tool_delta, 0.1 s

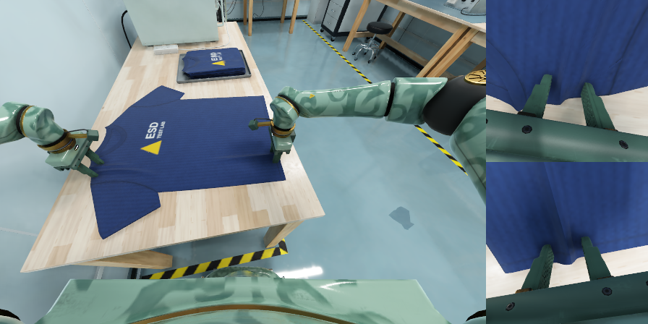R 114 469 355, -1 100 1, -8 -1 100, 39. L -505 469 298, 1 100 1, 9 1 -100, 41. Base. Head 0 56. Camera 483, 0 82 57, 100 0 0

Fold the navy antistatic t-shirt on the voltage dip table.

R500500504500500500497 L500500503499500500497 B500500500
